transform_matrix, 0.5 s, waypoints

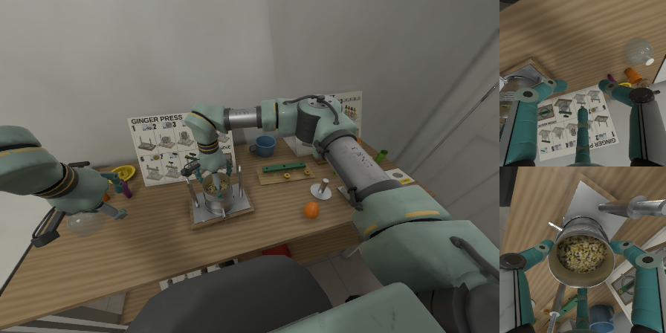R 517 -15 143, -1 0 -100, 100 4 -1, 92, tips 0 -56 147, 46 26 147, -47 26 147. L 439 251 231, 37 3 -93, -16 99 -3, 56, tips 0 36 147, 31 -18 146, -31 -18 147. Base. Head -16 43. Camera 107 -21 593, 70 -20 -69, -27 -96 0
right matrix: -0.041 0.999 -0.014 0.517 0.999 0.041 -0.004 -0.015 -0.003 -0.014 -1.000 0.143; gripper: 0.092; thumb: 0.000 -0.056 0.147; index: 0.046 0.026 0.147; middle: -0.047 0.026 0.147
left matrix: -0.916 -0.155 0.371 0.439 -0.155 0.987 0.031 0.251 -0.371 -0.029 -0.928 0.231; gripper: 0.056; thumb: 0.000 0.036 0.147; index: 0.031 -0.018 0.146; middle: -0.031 -0.018 0.147
base: 0.000 0.000 0.000
head: -0.278 0.753

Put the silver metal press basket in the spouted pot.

right matrix: -0.041 0.999 -0.014 0.517 0.999 0.041 -0.004 -0.015 -0.003 -0.014 -1.000 0.124; gripper: 0.077; thumb: 0.000 -0.038 0.146; index: 0.019 0.011 0.142; middle: -0.020 0.012 0.142
left matrix: -0.916 -0.156 0.371 0.439 -0.155 0.987 0.032 0.251 -0.371 -0.028 -0.928 0.231; index: 0.031 -0.018 0.147; middle: -0.032 -0.018 0.147
head: -0.280 0.753
